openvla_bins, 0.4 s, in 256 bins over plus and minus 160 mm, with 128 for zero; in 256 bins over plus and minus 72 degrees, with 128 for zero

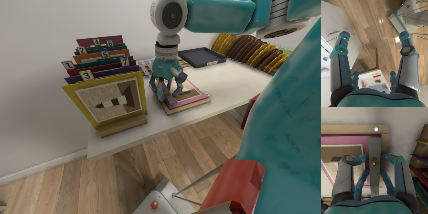R 17 -49 384, 1 71 71, -92 -26 28, 42, tips 0 -28 123, 28 0 123, 0 28 123, -28 0 123. L -519 90 -226, 0 70 71, 71 -50 50, 126, tips 0 73 123, 73 0 123, 0 -73 123, -73 0 123. Base. Head -45 46. Camera 247, 0 -70 -72

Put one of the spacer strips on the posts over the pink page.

123 114 130 136 127 129 85 128 128 128 128 128 128 128 128 128 128 128 128 128 128 128 128 128 128 255 128 128 128 128 128 128 128 128 128 128 128 128 128 128 128 128 128
